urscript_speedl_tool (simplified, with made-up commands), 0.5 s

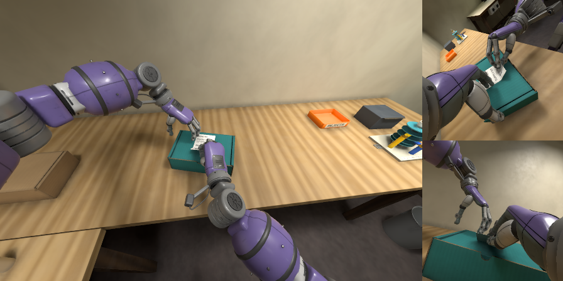R -32 380 323, -35 59 73, 15 -73 66, 0, tips 15 39 124, 21 49 125, 4 51 125, -13 49 122. L -111 373 389, -11 99 1, -98 -11 14, 72, tips 15 -4 124, 21 -89 125, 4 -94 125, -13 -90 121. Base. Head 0 46. Camera 476, 0 72 69, 100 0 0

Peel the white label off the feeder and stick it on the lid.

right: speedl(in_tool([0.000, 0.000, 0.000, 0.00, 0.00, 0.00]), a=5)
right: rq_move(255)
right: set_thumb([0.000, 0.000, 0.000])
right: set_index([0.000, 0.000, 0.000])
right: set_middle([0.000, 0.000, 0.000])
right: set_ring([0.000, 0.000, 0.000])
left: speedl(in_tool([-0.001, -0.061, 0.018, 0.00, 0.00, 0.00]), a=5)
left: rq_move(68)
left: set_thumb([0.000, 0.000, 0.000])
left: set_index([0.000, 0.000, 0.000])
left: set_middle([0.000, 0.000, 0.000])
left: set_ring([0.000, 0.000, 0.000])
set_base([0.000, 0.000, 0.000])
set_head([0.00, 0.00])
